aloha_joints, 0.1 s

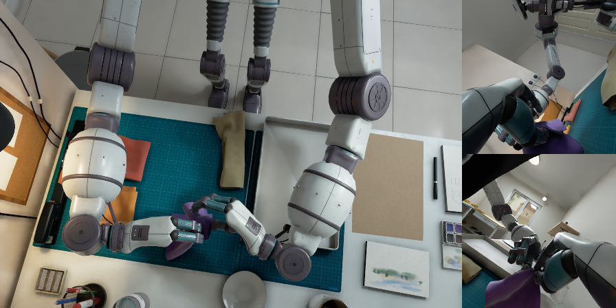R joints 71 12 -20 54 101 -89 -83, 823 -19 154, -7 66 -75, -9 74 67, 0, tips 23 52 150, 30 71 153, 6 70 152. L joints 77 20 -53 49 142 -92 -127, 770 2 129, -2 -87 -50, 56 40 -72, 38, tips 22 -29 154, 29 -87 155, 6 -87 154. Torso joints 466. Base. Camera 871 78 1038, -29 -3 -96, -14 99 1
[1.340, 0.357, -0.926, 0.847, 2.482, -1.601, -2.224, 0.32, 0.022, -0.029, 0.154, 0.029, -0.087, 0.155, 0.006, -0.087, 0.154, 1.242, 0.214, -0.348, 0.948, 1.770, -1.554, -1.449, 0.00, 0.023, 0.052, 0.150, 0.030, 0.071, 0.153, 0.006, 0.070, 0.152, 0.466, 0.000, 0.000, 0.000]

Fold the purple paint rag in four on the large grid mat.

[1.341, 0.354, -0.925, 0.840, 2.476, -1.604, -2.235, 0.24, 0.022, -0.034, 0.153, 0.029, -0.082, 0.155, 0.006, -0.082, 0.154, 1.242, 0.214, -0.348, 0.948, 1.770, -1.554, -1.449, 0.00, 0.023, 0.060, 0.147, 0.029, 0.063, 0.150, 0.006, 0.070, 0.153, 0.466, 0.000, 0.000, 0.000]
